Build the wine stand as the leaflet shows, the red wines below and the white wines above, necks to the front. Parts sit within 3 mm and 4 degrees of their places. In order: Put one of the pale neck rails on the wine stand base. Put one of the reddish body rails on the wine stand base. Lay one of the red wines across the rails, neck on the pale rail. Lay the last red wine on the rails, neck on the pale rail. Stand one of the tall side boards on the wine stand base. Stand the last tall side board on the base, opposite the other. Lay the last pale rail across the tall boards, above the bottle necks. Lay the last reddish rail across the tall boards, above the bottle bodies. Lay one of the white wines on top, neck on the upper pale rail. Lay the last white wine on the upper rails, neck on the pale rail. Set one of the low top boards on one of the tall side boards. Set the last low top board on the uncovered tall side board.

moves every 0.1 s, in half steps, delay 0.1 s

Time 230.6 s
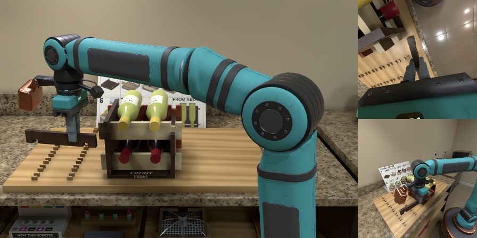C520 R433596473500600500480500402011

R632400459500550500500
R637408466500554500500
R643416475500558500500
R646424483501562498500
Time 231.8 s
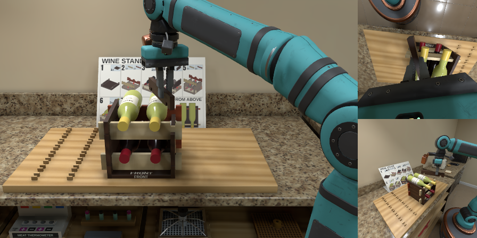C520 R493570479499600500404499472011

R522566578501546498500
R510568554501530498500
R504556528503516499500
R502542512
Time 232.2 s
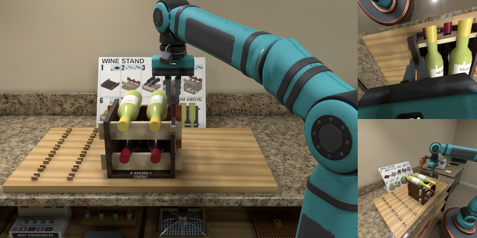C520 R496580491500600499400500497011

R501524503
hold
hold
hold
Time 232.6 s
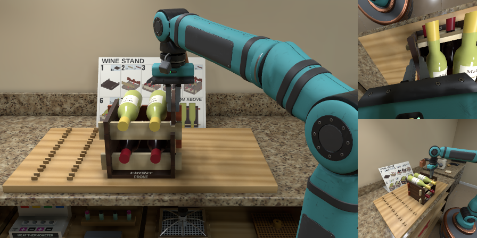C520 R496585492500600500400500499011

hold
hold
hold
R499498497
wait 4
R501500498
R501504498499500502500
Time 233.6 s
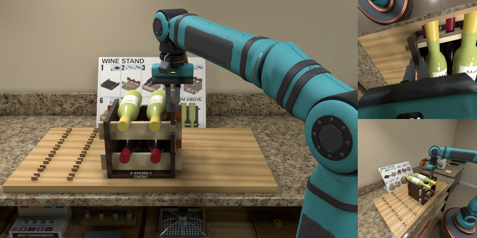C520 R496585492500600500400500499011

R501510498
R503512499
R503512499
R501512498
